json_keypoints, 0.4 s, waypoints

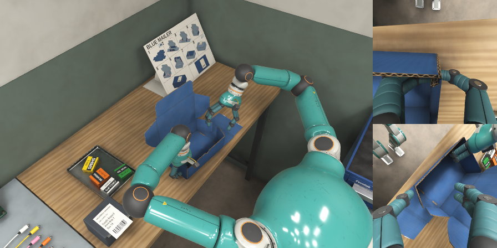R 481 -109 137, 4 49 -87, 59 69 42, 81, tips 0 -51 146, 12 46 147, -12 47 147. L 478 110 11, -1 0 -100, -3 100 0, 4, tips 0 11 127, 12 -11 130, -12 -11 130. Base. Camera -53 616 1053, 49 -49 -72, -71 -70 0
{"right": {"points": [475.9, -168.0, 241.2, 451.0, -143.9, 115.8, 510.4, -74.1, 157.9], "thumb": [0.0, -51.4, 145.7], "index": [11.5, 46.2, 146.8], "middle": [-11.5, 46.8, 146.8]}, "left": {"points": [479.8, 109.4, 131.0, 478.2, 122.0, 11.1, 478.8, 97.9, 11.0], "thumb": [0.0, 10.6, 127.3], "index": [11.5, -10.8, 129.7], "middle": [-11.5, -10.6, 130.1]}, "base": [0.0, 0.0, 0.000]}

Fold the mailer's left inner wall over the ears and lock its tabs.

{"right": {"points": [503.2, -114.9, 239.7, 489.2, -105.7, 110.8, 519.8, -19.9, 152.5], "thumb": [0.0, -49.5, 145.5], "index": [11.5, 47.7, 146.8], "middle": [-11.5, 48.0, 146.8]}, "left": {"points": [480.1, 109.7, 129.6, 478.1, 119.9, 9.6, 478.6, 99.9, 9.6], "thumb": [0.0, -0.4, 123.3], "index": [11.5, 4.7, 118.2], "middle": [-11.5, 3.9, 120.9]}}
